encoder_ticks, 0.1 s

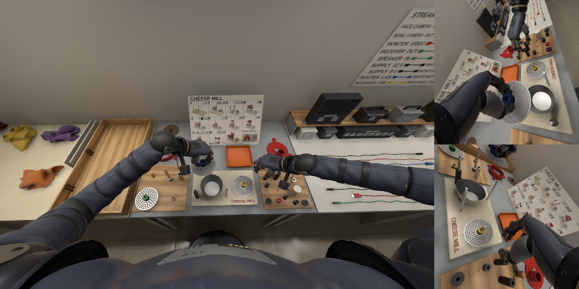R joints 57 65 -99 114 45 -26 21, 419 -207 989, 0 1 -100, 67 74 1, 27, tips 15 26 124, 23 68 126, 6 68 125, -10 40 66, -22 39 60. L joints 26 33 -44 119 47 -73 -4, 427 59 1073, 0 0 -100, -50 86 0, 20, tips 15 -28 124, 24 -62 125, 6 -65 126, -10 -42 56, -22 -42 51. Torso joints 924. Base. Head 0 54. Camera 123 0 1625, 58 0 -81, 0 -100 0
2698,2786,927,3343,2559,1754,2285,27,15,26,124,23,68,126,6,68,125,-10,40,66,-22,39,60,2347,2425,1543,3401,2586,1219,2002,20,15,-28,124,24,-62,125,6,-65,126,-10,-42,56,-22,-42,51,924,0,0,2048,2048,2666

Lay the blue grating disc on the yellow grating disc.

2776,2820,832,3279,2703,1836,2148,28,15,26,125,23,68,126,6,68,125,-10,40,66,-21,39,60,2363,2334,1489,3373,2506,1197,2049,5,16,-43,120,23,-56,123,6,-57,123,-10,-42,56,-21,-41,51,922,0,0,2048,2048,2666
